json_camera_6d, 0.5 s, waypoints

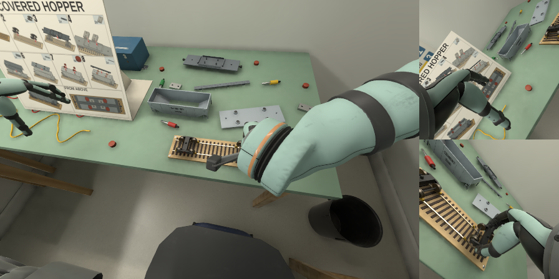R 92 21 385, 6 50 87, 16 -86 48, 41, tips 13 11 104, 17 64 105, 4 65 106. L -368 -56 350, 6 49 87, -42 80 -42, 81, tips 13 10 103, 18 -89 104, 3 -90 105. Base. Camera 1198, -6 -49 -87
{"right": {"position": [0.092, 0.021, 0.385], "rotation": [-0.985, -0.110, 0.134, 0.162, -0.862, 0.481], "gripper": 0.041, "thumb": [0.013, 0.011, 0.104], "index": [0.017, 0.064, 0.105], "middle": [0.004, 0.065, 0.106]}, "left": {"position": [-0.368, -0.056, 0.350], "rotation": [0.906, 0.339, -0.251, -0.418, 0.804, -0.423], "gripper": 0.081, "thumb": [0.013, 0.010, 0.103], "index": [0.018, -0.089, 0.104], "middle": [0.003, -0.090, 0.105]}, "base": [0.000, 0.000, 0.000]}

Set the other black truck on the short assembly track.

{"right": {"position": [0.092, 0.025, 0.388], "rotation": [-0.982, -0.110, 0.154, 0.170, -0.867, 0.469], "gripper": 0.026, "thumb": [0.014, 0.032, 0.100], "index": [0.017, 0.050, 0.102], "middle": [0.004, 0.057, 0.103]}, "left": {"position": [-0.369, -0.056, 0.350], "rotation": [0.907, 0.340, -0.250, -0.418, 0.804, -0.424], "gripper": 0.081, "thumb": [0.013, 0.010, 0.103], "index": [0.018, -0.089, 0.104], "middle": [0.003, -0.089, 0.105]}, "base": [0.000, 0.000, -0.001]}
